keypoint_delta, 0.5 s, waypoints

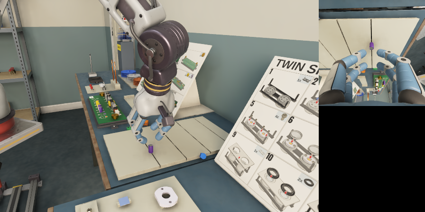R -28 271 493, -14 93 34, -92 1 -40, 23, tips 19 -20 147, 18 20 146, -18 20 147, -18 -20 146. Base. Camera 339, 0 37 93, 100 0 0

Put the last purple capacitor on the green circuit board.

R497516505510500502500500504i500500500m500500500r500500500 B500500500
